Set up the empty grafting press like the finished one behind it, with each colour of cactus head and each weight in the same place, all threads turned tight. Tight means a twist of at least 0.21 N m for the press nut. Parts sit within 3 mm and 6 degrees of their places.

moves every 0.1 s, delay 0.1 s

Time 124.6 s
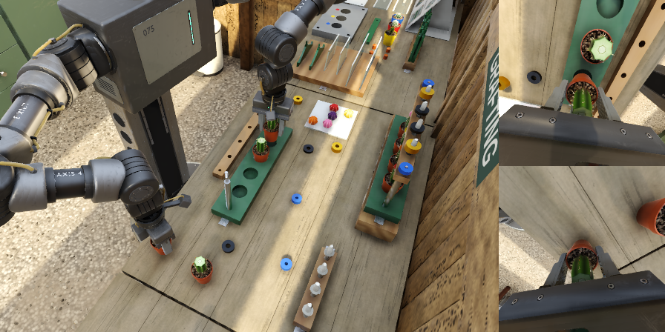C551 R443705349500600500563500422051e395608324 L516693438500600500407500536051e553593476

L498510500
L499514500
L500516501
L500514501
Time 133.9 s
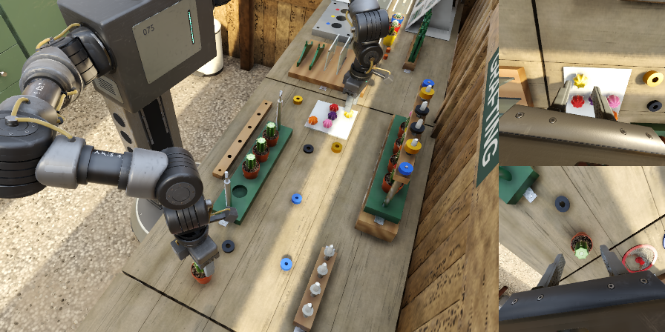C551 R470691330500600500563500422067e416596328 L586699473500600500440500420039e568603525

R500536500
R500525500
R499513501
R499504501
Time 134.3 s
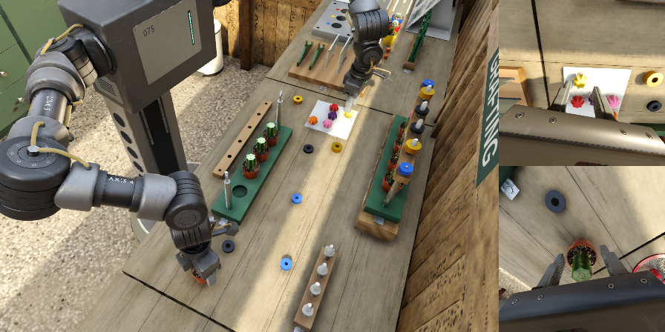C551 R471704330500600500563500422067e417605327 L586699473500600500440500420039e568603525

R500501500
hold
R500500500500500500481
hold
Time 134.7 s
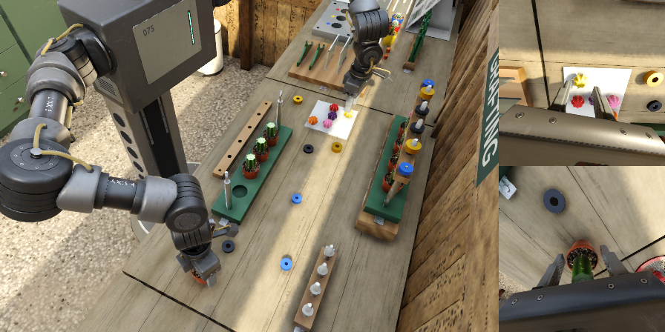C551 R470704330500600500563500422067e417605327 L586699473500600500440500420039e568603525

hold
hold
hold
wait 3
R500497500
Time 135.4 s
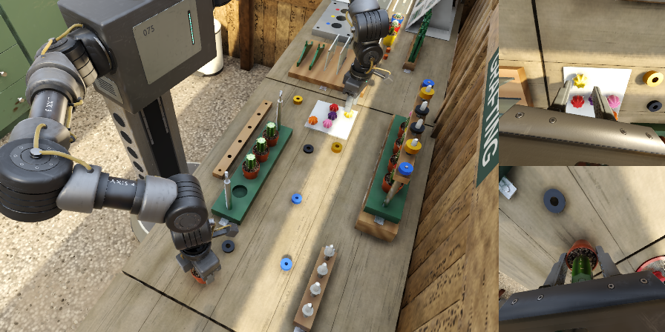C551 R470704330500600500563500422051e417605327 L586699473500600500440500420039e568603525

R502494500
R508488502
R517484505500499500500
R531483509500497500500
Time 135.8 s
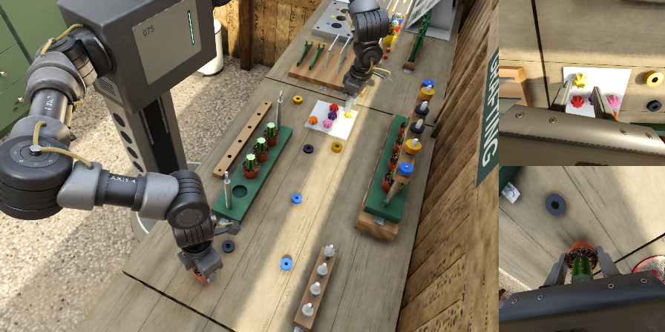C551 R474700331500600500563500422051e420602328 L586699473500600500440500420039e568603525

R543485512500496500500
R550486514500495500500
R551487515500495500500
R549487519499494500500
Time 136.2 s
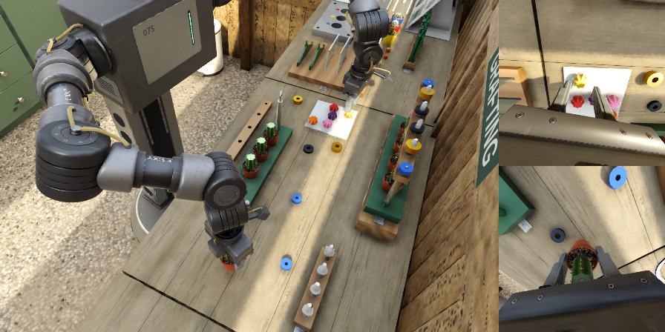C551 R493694337500600500568500427051e437600335 L586699473500600500441500420039e568603525

R545486525499494500500
R536484534500493500500
R527481541500493500500
R515480547500492499500
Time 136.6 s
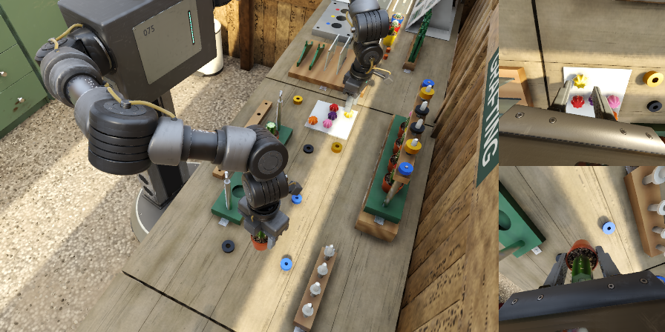C551 R509688350499600500575500434051e452597346 L586699473500600500440500420039e568603525

R503482549500492499500
R489486548501494500500
R478489547501495501500e497487502
R471492546500495500500e495488500
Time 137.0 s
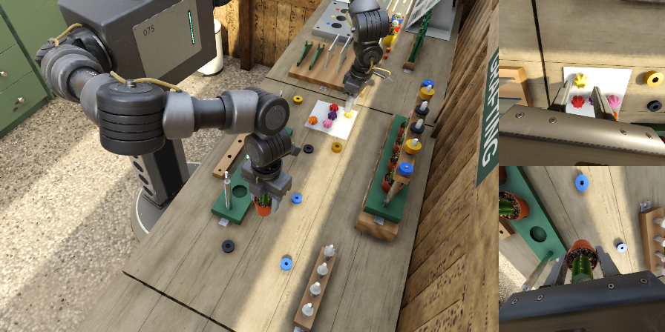C551 R506682370500600500581500441051e453591348 L586699473500600500440500420039e568603525

R469497545500495500500e497493500
R472507541501495500500e502502501
R476517534501496501500
R484525522
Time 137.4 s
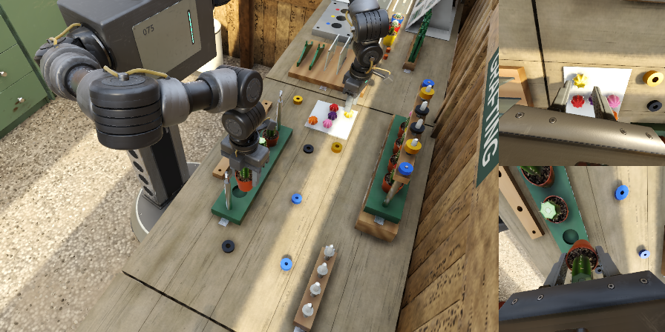C551 R494684387500600499585499447051e454591349 L586699473500600500440500420039e568602525

R492527511
R497520504500499500500
R499510501
R499503500
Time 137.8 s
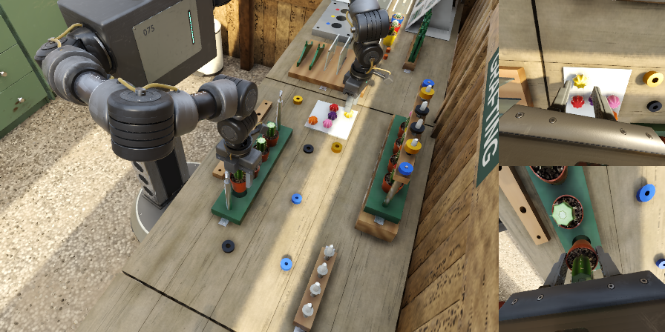C551 R492693390500600499586500448051e456597349 L586699473500600500440500420039e568602525

hold
hold
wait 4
R500502501
R501505501
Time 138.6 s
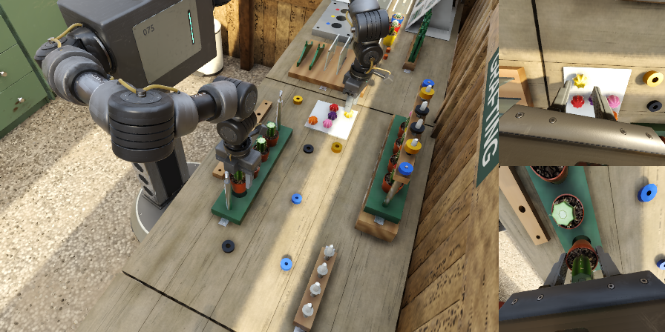C551 R492693390500600499586500448051e456598349 L586699473500600500440500420039e568602525

R501510501
R500514500
R499516500
R499514500501500500500
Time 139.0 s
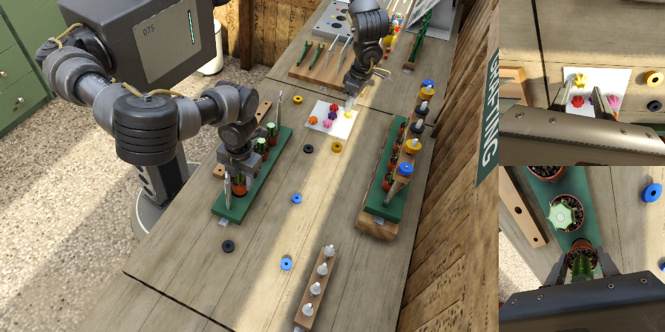C551 R492698390500600499586500448051e458602349 L586699473500600500440500420039e568602525

R500509500
R500506500
hold
hold
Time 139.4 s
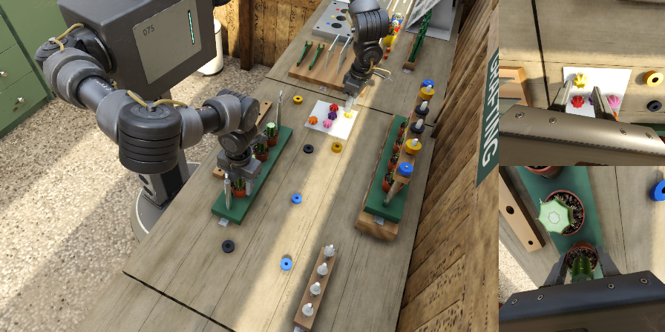C551 R492701390500600500586500448052e458604349 L586699473500600500440500420039e568602525

L501501500
L501504500
L501510501
L501516502
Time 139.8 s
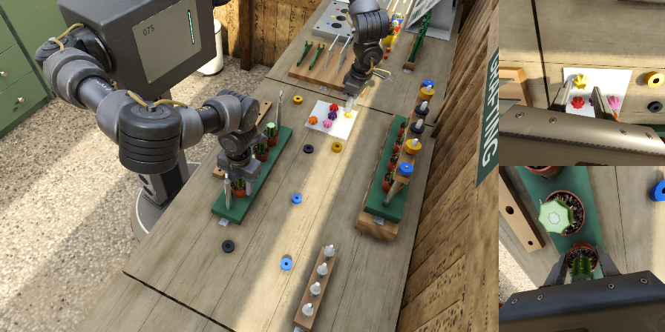C551 R492701390500600500586500448051e458604349 L586701473500600500441500420039e568604525

L501518502
L500517501500500499497
L500513500
L500507500
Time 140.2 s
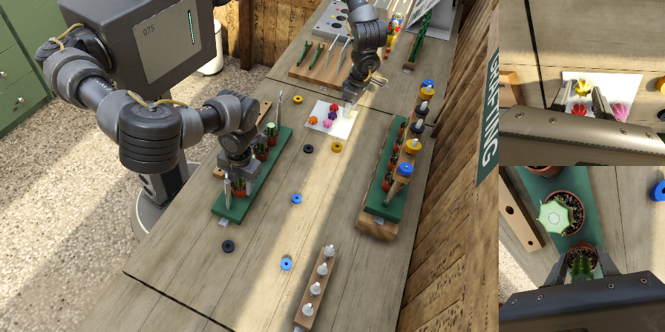C551 R493701390500600500586500448051e458604349 L587708474500600500441500420037e568608524

L500502500500500500497
hold
L500500500500500500497
hold
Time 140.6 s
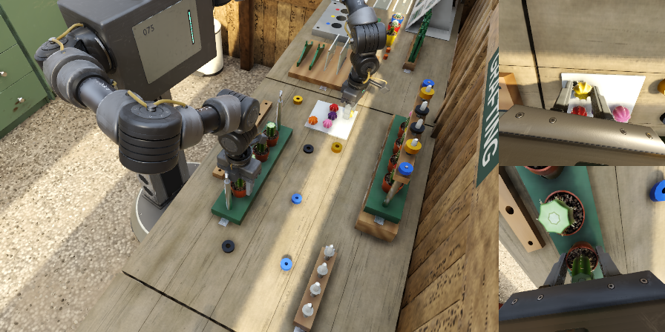C551 R493701390500600500586500448051e458604349 L587708474500600500441500420031e568608524

L500500500500500500497
hold
hold
hold
R500501500500500500513 L500500500500500500497
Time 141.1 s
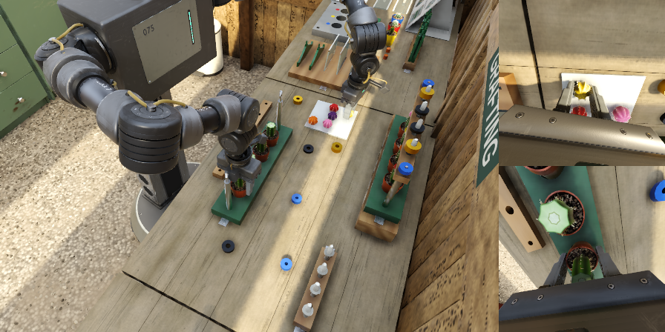C551 R493701390500600500586500448051e458604349 L587709474500600500441500420029e568608524

L500500500500500500496
L500500500500500500508
L500500500500500500508
L499499500
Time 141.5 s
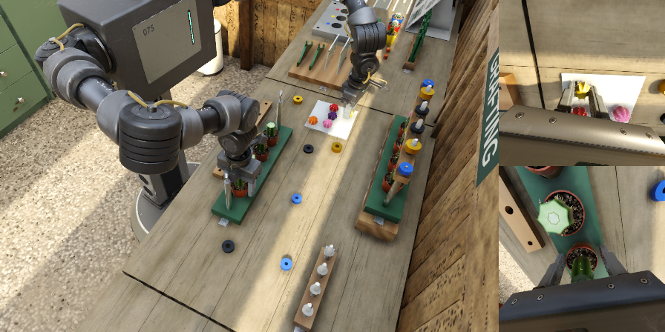C551 R493702390500600500586500448064e458605349 L587709474500600500441500420026e568608524

R500498500 L499497500
R500494500 L499493499
R499484500 L494485496
R499474500 L487477491
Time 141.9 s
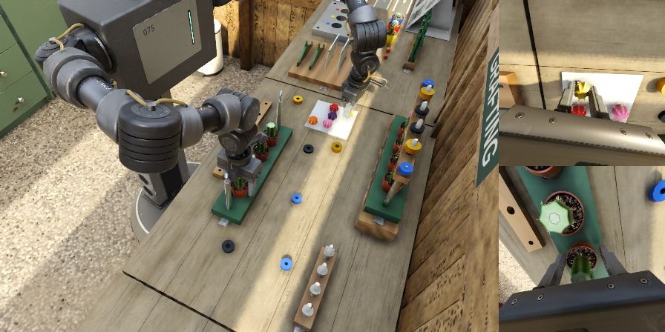C551 R493699390500600500586500448064e457602349 L586706473500600500441500420027e568607524

R501462498500501500500 L474474483500499500500e497481491
R503457494500502500500 L462476476
R509463483500504500500e488471500 L455479472
R515474471500506500500 L453482470500499501500
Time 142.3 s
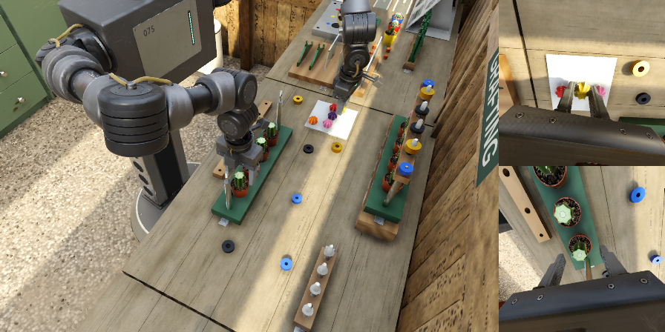C551 R494683387500600500584500446064e453591348 L572695464501600500441500419027e567600519

R520489461500509500500 L453485469500498501500
R521501454500510501500 L453485469
R518507450500511500500 L453484468500498501500
R512508448500512500500 L452483469
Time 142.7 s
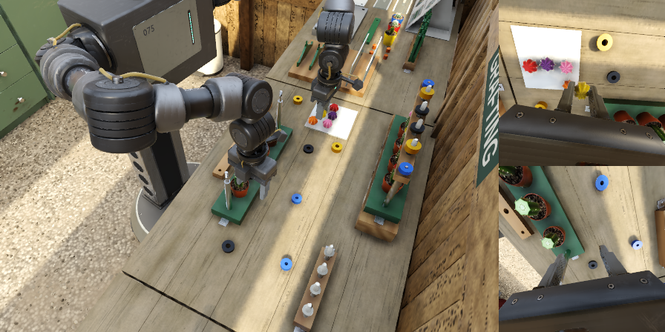C551 R503681369500600501576501435064e450591346 L552689451500600500444500417027e565596506

R504508448499512500500 L452484470501499500500e487486459
R497508448499511500500 L452484469500499500500e483485457
R492507450499511499500 L452484469500498500500e481486457
R488507453500510499500 L452484469e479488458
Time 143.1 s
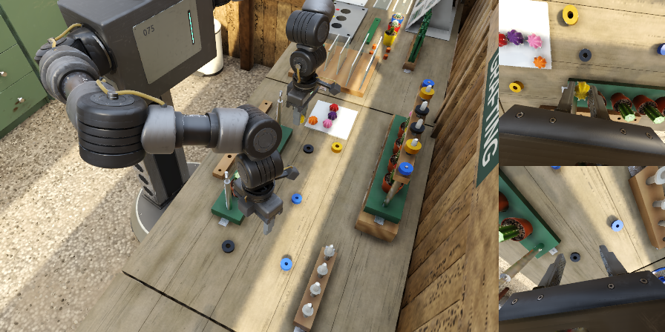C551 R502684348500600500563501423064e445594341 L532682438501600500445501416027e558590488

R487505462500508500500 L453485469500499501500e476489459
R489504471499506500500 L455487471500499501500
R494502482499504500500 L461491475500498500500
R497501491 L468494480
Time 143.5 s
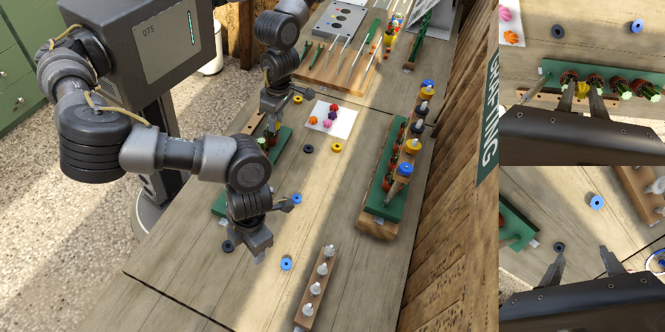C551 R498686335500600500556501417064e441596338 L514677426501600501447501415027e548586471

R499500497500501500500 L480498487
L490500494
hold
hold
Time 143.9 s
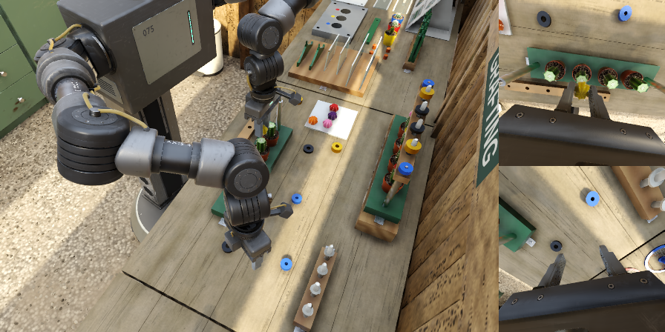C551 R498686334500600501555501417064e440597338 L508676422501600500448501415027e544586466

hold
L500499500
hold
hold
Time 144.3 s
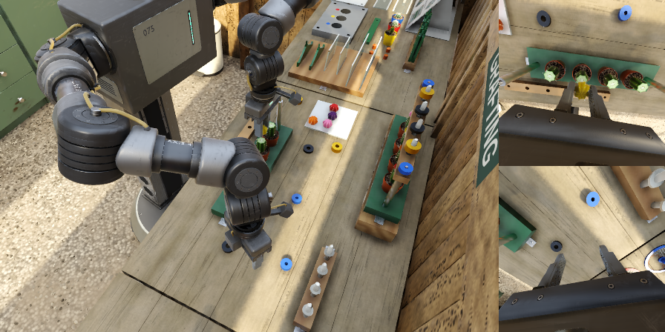C551 R498686334500600500555501417064e440597338 L508676422500600500447501415027e544586466

L500500500
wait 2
L500502501
L500504501
L500510501
L500515501
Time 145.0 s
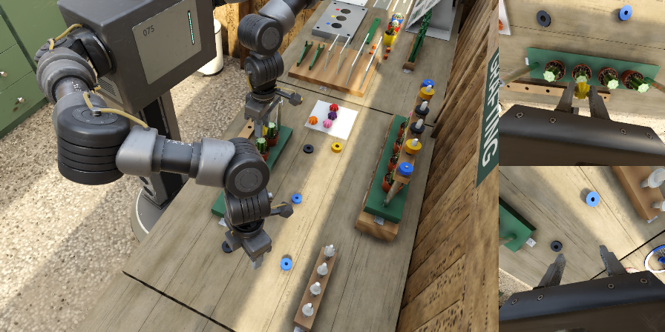C551 R498686334500600501555501417064e440597338 L508678422500600500447501415027e545587466

L500516500
L500514500
L500510500
L500505500
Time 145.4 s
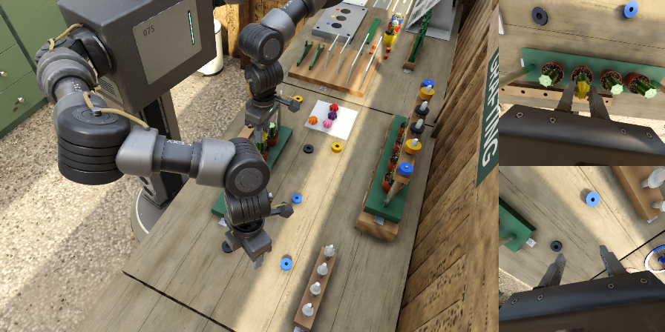C551 R498686334500600501555501417064e440597338 L508684423500600501447501415027e545592464

hold
hold
hold
L500500500500500501512
hold
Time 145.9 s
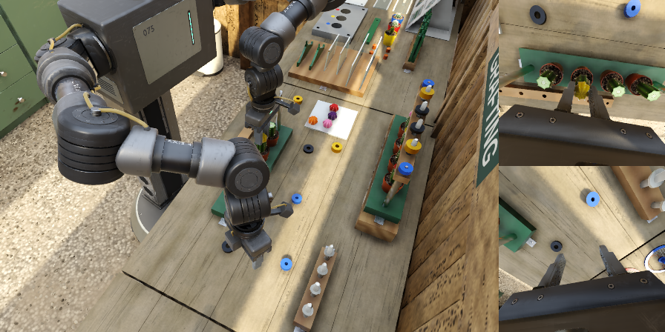C551 R498686334500600501555501417064e440597338 L508685422500600500447501415027e546592464

hold
hold
L499498500
L499496500
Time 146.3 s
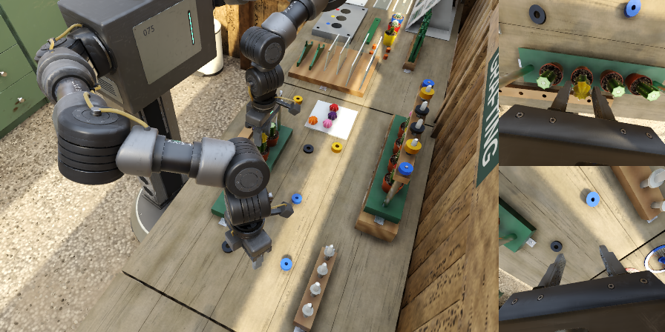C551 R498686334500600501555501417064e440597338 L508685422500600500447500415039e546592465

L500488501
L500476501
L502468502e495470510
L506468506e494462515
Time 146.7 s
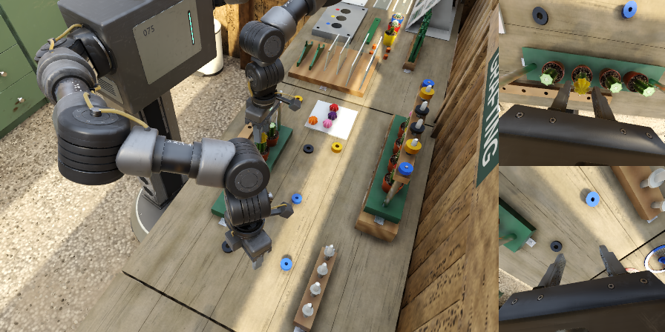C551 R498686334500600501555501417064e440597338 L508678423499600500447500415039e545585467

L514478513e503473522
L524496522e515492528
L534511531500499500500
L540517536
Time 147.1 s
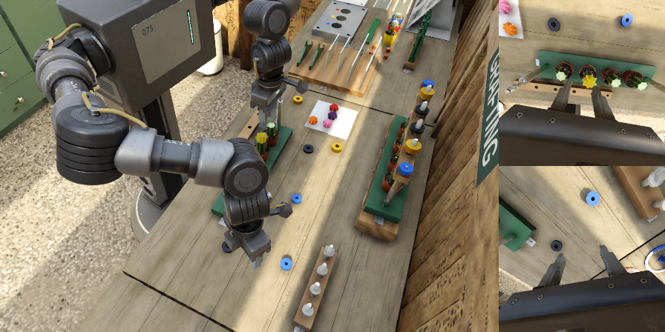C551 R498686334500600501555501417064e440597338 L515672429500600500448500415039e550580478

L541517538
L541516538
L541516538
L541518538e517513545
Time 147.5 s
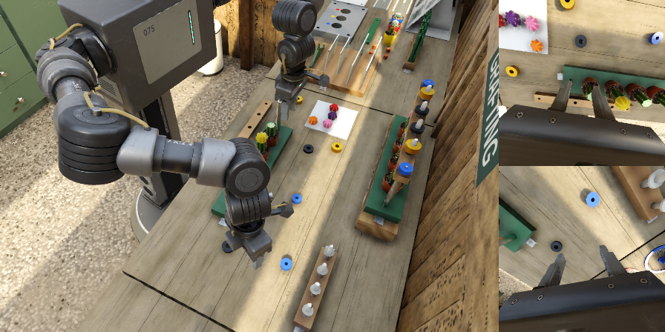C551 R498686334500600501555501417064e440596338 L533679445500600500448500415039e560586497

L539523535e515516542
L534531531e515528536
R500500500 L528535526
L523533522
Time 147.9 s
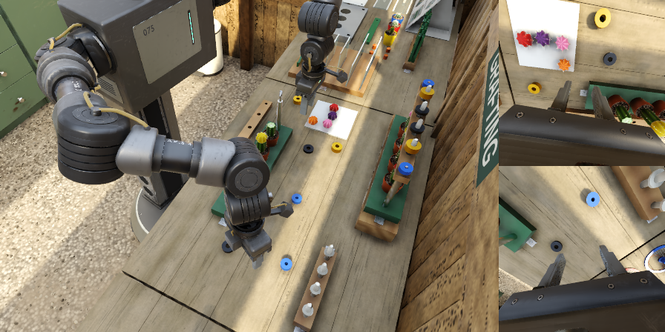C551 R498686334500600500555500417064e440596338 L548690459499600500448500415039e566596513

L516524514
L509514508
L503505503
L500501501
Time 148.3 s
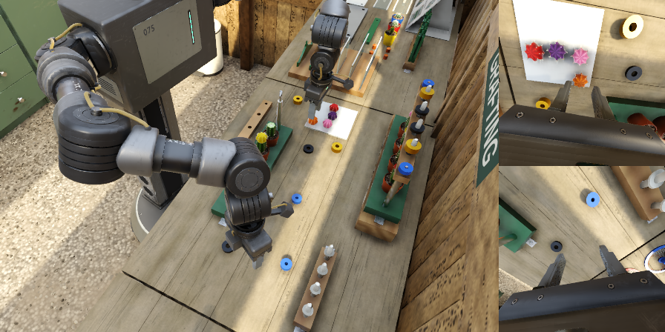C551 R498686334500600500555501417064e440596338 L554699465500600500448500415039e567601517

hold
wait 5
L500501500
L500504500
L500510501
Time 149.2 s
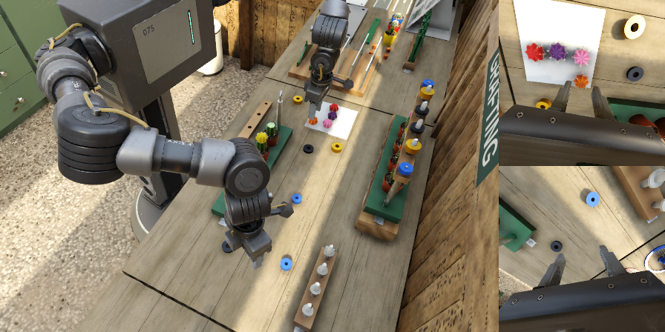C551 R498686334500600500555501417064e440596338 L554699465500600500448500415039e568602517

L500516501
L501518501
L501518501500500500497
L500512501
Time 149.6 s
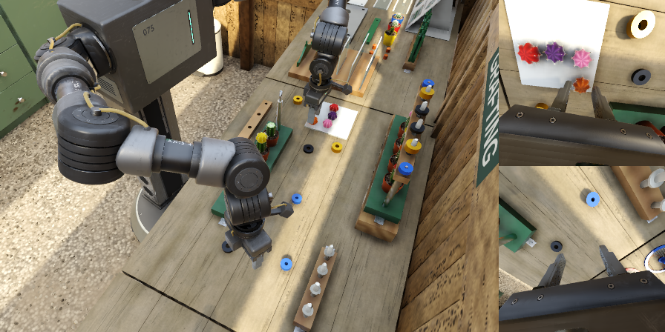C551 R498686334500600500555501417064e440596338 L554706465500600500448500415039e568607516

L499507500500500500496
hold
hold
hold
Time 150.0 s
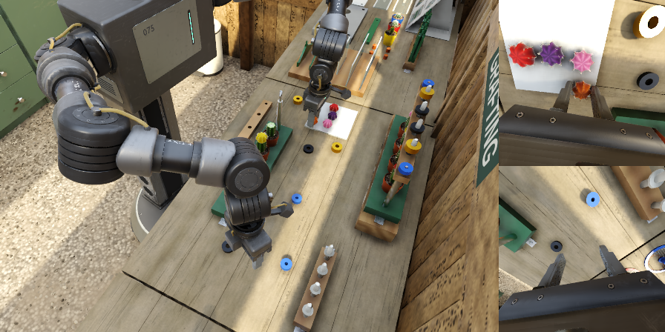C551 R498686334500600500555501417064e440596338 L554708465500600500448500415035e568608516

L500500500499500500497
L500500501499500500496
L500500501500500500497
hold
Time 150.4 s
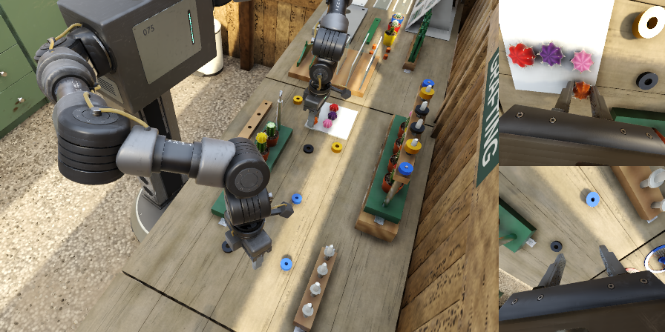C551 R498686334500600500555501417064e440596338 L554708465500600499448499415031e568608516

hold
L500500500500500500497
L500500500500500500496
L500500500500500500508
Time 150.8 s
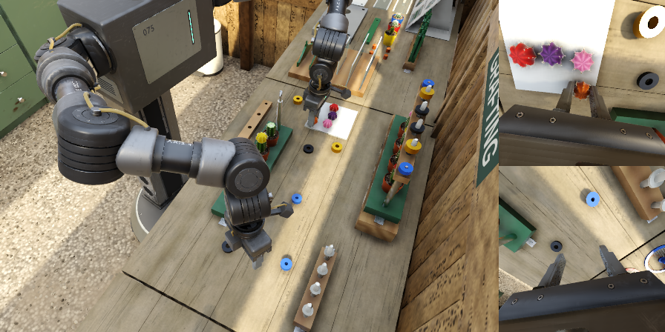C551 R498686334500600501555501417064e440596338 L554708465500600500448500415028e568608516

L500500500500500500508
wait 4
L500497500
L500494500
L498485498
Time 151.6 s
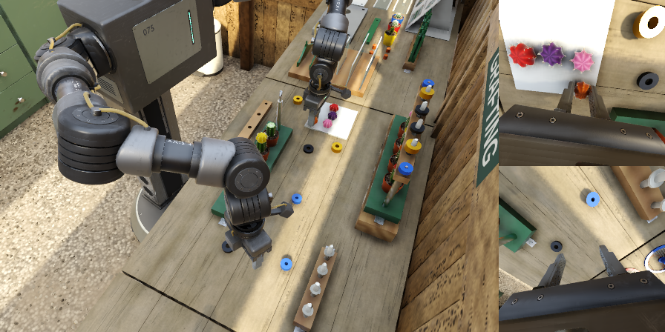C551 R498686334500600500555501417064e440596338 L554708465500600500448500415027e568608516

L495475495500499500500e497479497
L488466487500498500500
L481462480500497500500
L475463473501496500500
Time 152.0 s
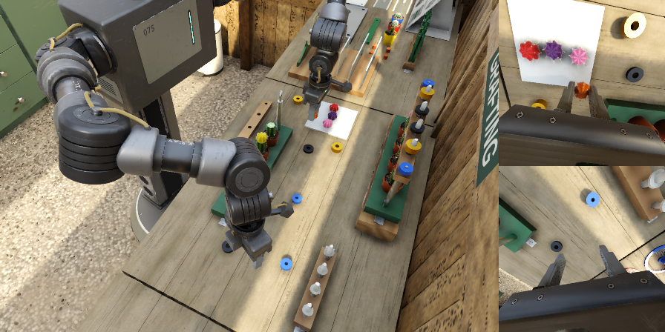C551 R498686334500600500555501417064e440597338 L551697462500600499450499414027e567598513

L471467469501495500500
L468472466500494500500
L467476464500493500500
L465480463500493500500e482483457
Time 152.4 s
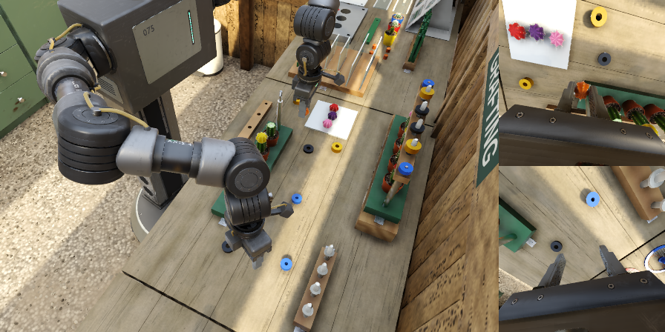C551 R498686334500600500555501417064e440597338 L539684449500600500457500410027e562590497

L464484462500494501500e479486456
L464488461500494501500e478490457
L464490460500493500500
L463493460499493500500
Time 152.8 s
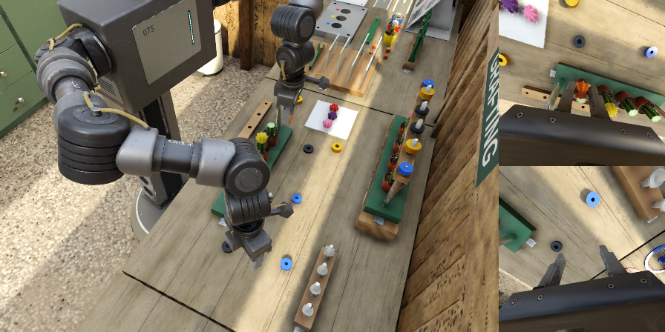C551 R498686334500600500555501417064e440597338 L524677432500600501466500406027e552585478

L462495461499494500500
L463498461500494500500
L465500462500494500500
L470501468500494500500
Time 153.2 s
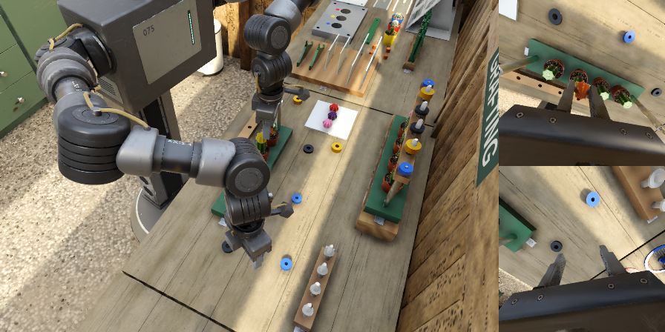C551 R498686334500600500555501417064e440596338 L509676416500600501475501403027e540586461

L477502476499495500500
L486501485
L494501493
hold
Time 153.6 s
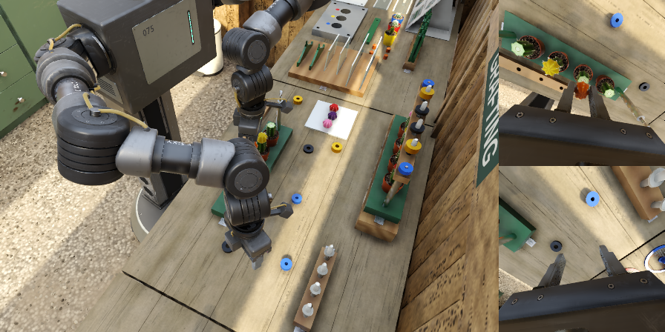C551 R498686334500600501555501417064e440597338 L500676406500600500480500402027e534587454

L500500500
hold
hold
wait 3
L500502501
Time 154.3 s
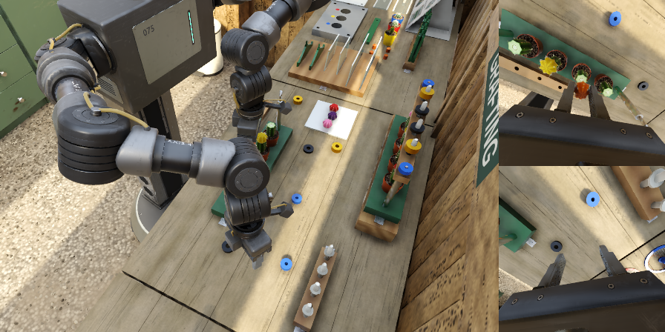C551 R498686334500600501555501417064e440597338 L500676406500600500480500402027e534587454

L500504501500499500500
L500510501e500502499
L500514500e500507497
L500516500e501509497
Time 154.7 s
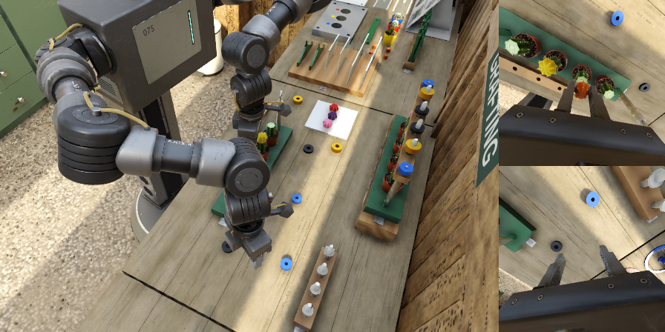C551 R498686334500600500555501417064e440596338 L500680407500600500481500402027e534589453

L500514500e501510497
L500510500
L500505501
hold
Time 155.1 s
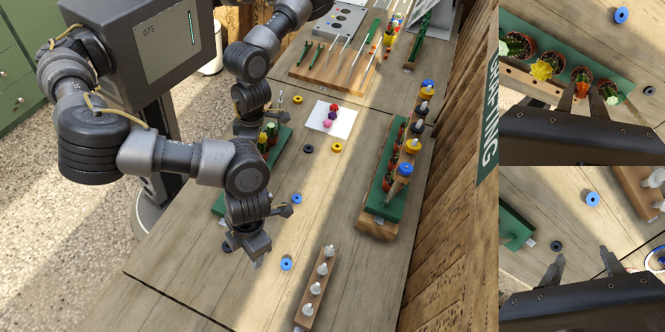C551 R498686334500600501555501417064e440597338 L500684406500600500481500402027e534592452

hold
L500500500
hold
L500500500500500500512
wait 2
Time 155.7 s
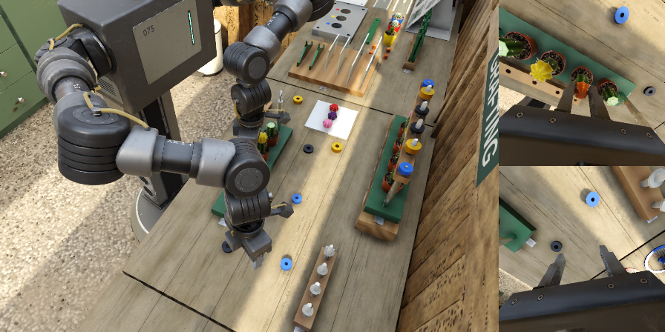C551 R498686334500600501555501417064e440597338 L500685406500600500481500402035e534592452

hold
hold
L500497500
L500493500
L502482501
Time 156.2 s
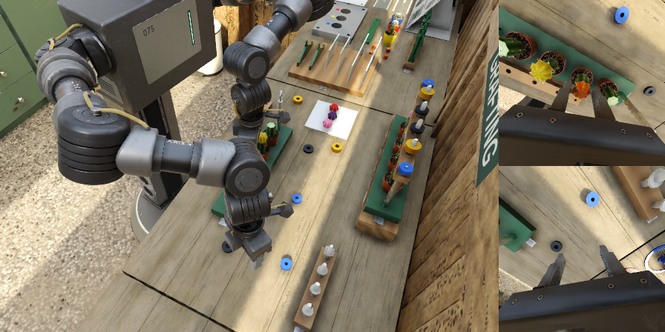C551 R498686334500600501555501417064e440597338 L500684406500600500481500402039e534591453

L506473503500498500500
L518473508500495500500e506473518
L531480513500491500500e512476524
L543495518500487500500e523491528
